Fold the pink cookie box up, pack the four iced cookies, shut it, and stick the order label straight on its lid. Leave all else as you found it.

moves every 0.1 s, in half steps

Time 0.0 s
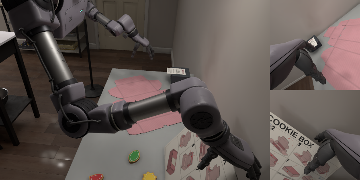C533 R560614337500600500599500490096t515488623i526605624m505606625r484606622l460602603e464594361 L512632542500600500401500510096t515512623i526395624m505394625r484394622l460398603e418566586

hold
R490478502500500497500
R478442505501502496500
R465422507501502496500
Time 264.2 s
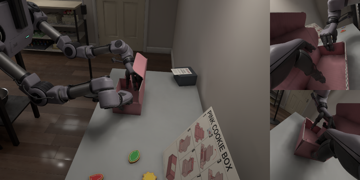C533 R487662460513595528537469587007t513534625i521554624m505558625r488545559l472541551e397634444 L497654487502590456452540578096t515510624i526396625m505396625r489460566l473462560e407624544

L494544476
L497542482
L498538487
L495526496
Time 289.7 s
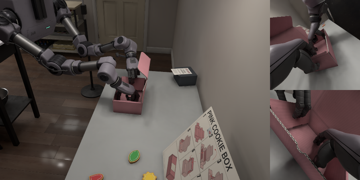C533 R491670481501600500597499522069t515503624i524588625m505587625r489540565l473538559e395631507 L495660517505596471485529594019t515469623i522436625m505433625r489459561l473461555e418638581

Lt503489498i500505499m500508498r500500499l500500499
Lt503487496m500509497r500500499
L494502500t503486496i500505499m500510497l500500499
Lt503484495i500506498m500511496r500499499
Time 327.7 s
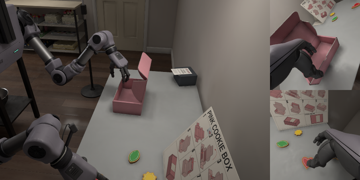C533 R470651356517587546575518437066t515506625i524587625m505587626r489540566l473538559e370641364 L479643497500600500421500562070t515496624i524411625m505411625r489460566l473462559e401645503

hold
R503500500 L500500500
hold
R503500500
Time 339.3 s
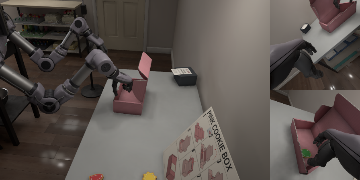C533 R484649472500600501583500556059t515510624i524584625m505584625r489540565l473538559e401648446 L440643567500600500402500522070t515496624i524411625m505411625r489460566l473462559e367645539

R462494452505536504500
R472498447505534504500t500499500
R479500445505534504500
R482506445503534505500
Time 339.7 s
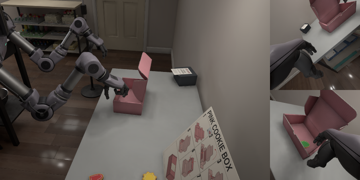C533 R477648461498600505595500532064t515507624i524587625m505587625r489540566l473538560e395652438 L440643567500600500402500522070t515496624i524411625m505411625r489460566l473462559e367645539

R486508443503534505500
R490510438503534505500
R493512434503534505500
R496516431500534506500
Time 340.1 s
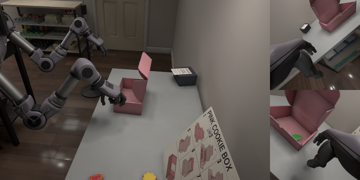C533 R474650448496600508600503507065t515507624i524587625m505587625r489540566l473538560e392653425 L439643567500600500402500522070t515496624i524411625m505411625r489460566l473462559e367645539

R499518428500536506500
R500518426500536506500
R501516428500534506500
R500516429500534506500
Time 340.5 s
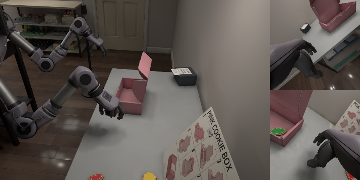C533 R474654432494599510598508480065t515507624i524587625m505587625r489540566l473538560e390651409 L439643567500600500402500522070t515496624i524411625m505411625r489460566l473462559e367645539

R500516432499532504500
R499516428499534502500
R498516425499536502500
R497514424497536503500
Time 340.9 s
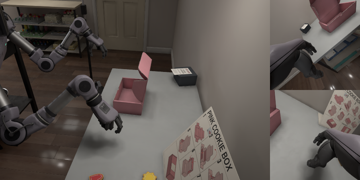C533 R474657416494599511589510455065t515507624i524587625m505587625r489540566l473538560e387646396 L439643567500600500402500522070t515496624i524411625m505411625r489460566l473462559e367645539

R496512425497534503500
R494510427496534502500
R495508430496534499500
R492506430496534499500
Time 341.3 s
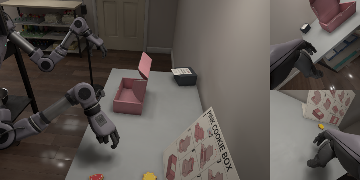C533 R474660400496599510574510433065t515507624i524587625m505587625r489540566l473538560e384639384 L439643567500600500402500522070t515496624i524411625m505411625r489460566l473462559e367645539

R490506428494534500500
R490504428494534500500
R489502430493534499500
R488500431493534499500
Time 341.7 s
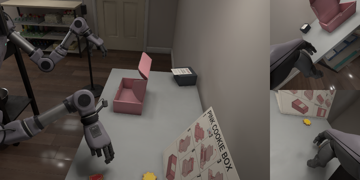C533 R472661385499600507554506416065t515507624i524587625m505587625r489540566l473538560e382631375 L440643567500600500402500522070t515496624i524411625m505411625r489460566l473462559e367645539

R486500430493536499500
R486498430493536499500
R485496432493534502500
R486494443493528502500
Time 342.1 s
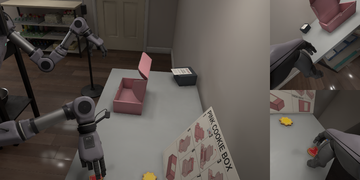C533 R469660369500600502530502405065t515507624i524587625m505587625r489540566l473538560e382624369 L439643567500600500402500522070t515496624i524411625m505411625r489460566l473462559e367645539

R488494461496520502500
R493498481
R498500493500504500500
hold
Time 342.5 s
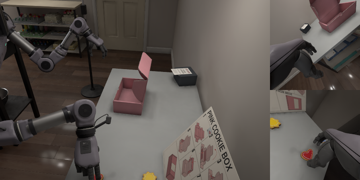C533 R467660364500600500521500402065t515507624i524587625m505587625r489540566l473538560e382620367 L439643567500600500402500522070t515496624i524411625m505411625r489460566l473462559e367645539

hold
R496520502
R493540502
R493548502
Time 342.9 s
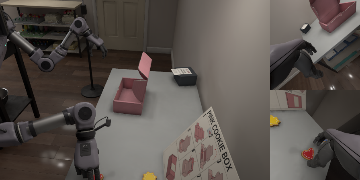C533 R467664364500600500520500402065t515507624i524587625m505587625r489540566l473538560e381623369 L440643567500600500402500522070t515496624i524411625m505411625r489460566l473462559e367645539

R497544500
R500530500
R502514501
hold
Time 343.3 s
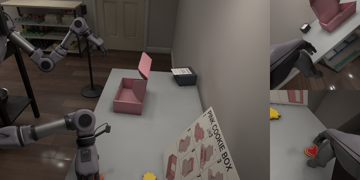C533 R466671364500600500521500402064t515507624i524587625m505586625r489540566l473538560e380629372 L439643567500600500402500522070t515496624i524411625m505411625r489460566l473462559e367645539

R500502500
Rt500502500i500498500m500498500
Rt500505500i500495500m500495500
Rt500509500i499492500m500491500
Rt500511500i499490500m500489500
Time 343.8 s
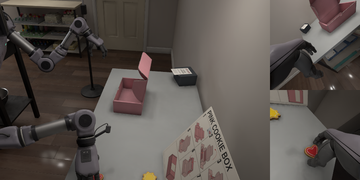C533 R466671364500600500520500402056t515511624i524583625m505582625r489540566l473538560e380629372 L440643567500600500402500522070t515496624i524411625m505411625r489460566l473462559e367645539

R500502500t500502500i500499500m500500501
Rt501506500i500497500m500499500r500500498l500500498
Rt501506499r500500497
Rt501507499i500497499m500497499l500500497
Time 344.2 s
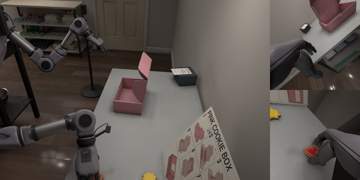C533 R466671364500600500521500402047t515517624i523578625m505578625r489540564l473538558e380629372 L440643567500600500402500522070t515496624i524411625m505411625r489460566l473462559e367645539

Rt500506499i500496499m500496499r500500497
Ri500496500r500500497l500500498
Rl500500498
R499500502r500501497l500500498
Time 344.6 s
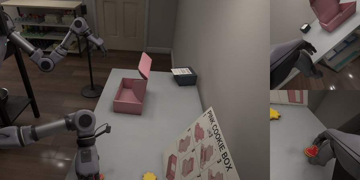C533 R466671364500600500520500402046t515516624i523577625m505578625r489540561l473538555e380629372 L440643567500600500402500522070t515496624i524411625m505411625r489460566l473462559e367645539

R499494502
R500484500
R501462498r500501499l500501499
R502446504500496500500
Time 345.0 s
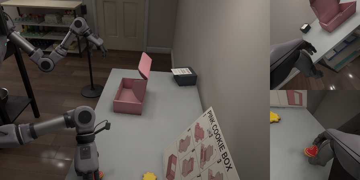C533 R466665364500600500521500402046t515516624i523577626m505578625r488542558l473538554e380626370 L439643568500600500402500522070t515496624i524411625m505411625r489460566l473462559e367645539

R505458528503484500500
R510482553506472500500
R510496569507466501500
R510496572507464501500
